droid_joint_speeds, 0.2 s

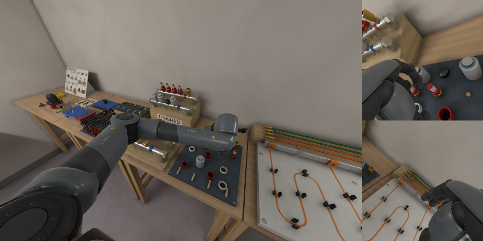R joints 74 138 -42 134 121 -68 27, 401 -364 403, -1 0 -100, 100 0 -1, 96, tips 17 -13 122, 29 106 123, 6 107 125, -18 107 121. L joints 73 41 -75 104 46 -97 109, 606 51 120, -1 0 -100, -85 -53 1, 21, tips 18 -21 107, 26 -72 109, 6 -44 75, -13 -40 66. Torso joints 667. Base. Head 22 36. Camera 132 33 578, 75 30 -58, 37 -93 0

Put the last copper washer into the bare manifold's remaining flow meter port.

[0.00, 0.00, 0.01, 0.01, 0.00, 0.00, 0.01, 0.00, 0.000, 0.000, 0.000, 0.000, 0.000, 0.000, 0.000, 0.000, 0.000, 0.000, 0.000, 0.000, 0.14, -0.75, -0.17, -0.63, 0.02, -0.19, 0.44, 0.78, 0.000, 0.000, 0.000, 0.000, 0.000, 0.000, 0.000, 0.000, 0.000, 0.000, 0.000, 0.000, 0.001, 0.000, 0.000, 0.00, 0.00, 0.00]
